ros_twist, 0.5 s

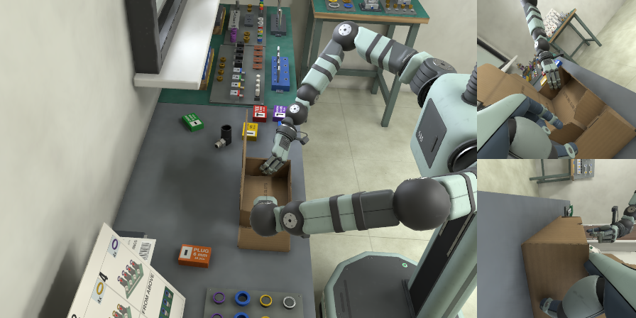R 526 -92 27, 58 21 -79, -9 98 20, 5, tips 10 27 104, 18 44 105, 4 45 106, -11 47 102. L 526 191 110, -2 -18 -98, -2 98 -18, 14, tips 13 -21 104, 12 -57 105, 5 -36 62, -8 -34 55. Base. Camera 585 909 936, 2 -76 -66, -100 -6 3

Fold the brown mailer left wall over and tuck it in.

right_twist: {linear: {x: 0.000, y: 0.000, z: 0.000}, angular: {x: 0.00, y: 0.00, z: 0.00}}
right_gripper: {position: 0.000}
right_thumb: {thumb_x: 0.000, thumb_y: 0.000, thumb_z: 0.000}
right_index: {index_x: 0.000, index_y: 0.000, index_z: 0.000}
right_middle: {middle_x: 0.000, middle_y: 0.000, middle_z: 0.000}
right_ring: {ring_x: 0.000, ring_y: 0.000, ring_z: 0.000}
left_twist: {linear: {x: 0.000, y: 0.000, z: 0.000}, angular: {x: 0.00, y: 0.00, z: 0.00}}
left_gripper: {position: 0.081}
left_thumb: {thumb_x: 0.000, thumb_y: 0.061, thumb_z: -0.001}
left_index: {index_x: 0.008, index_y: -0.058, index_z: -0.001}
left_middle: {middle_x: -0.002, middle_y: -0.102, middle_z: 0.088}
left_ring: {ring_x: -0.004, ring_y: -0.108, ring_z: 0.094}
cmd_vel: {linear: {x: 0.000, y: 0.000}, angular: {z: 0.000}}
